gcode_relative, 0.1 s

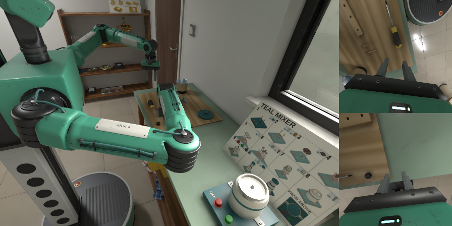R 522 -75 81, 3 0 -100, 0 -100 0, 35. L 547 303 189, 0 1 -100, -88 48 0, 40. Base. Camera 275 -729 647, 30 76 -57, 94 -35 3

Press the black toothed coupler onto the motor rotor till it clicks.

T1 G91 G1 X-2.3 Y23.5 Z-0.4 A0.2 B0.6 C0.0 S35.3
T2 G91 G1 X0.0 Y0.5 Z-0.1
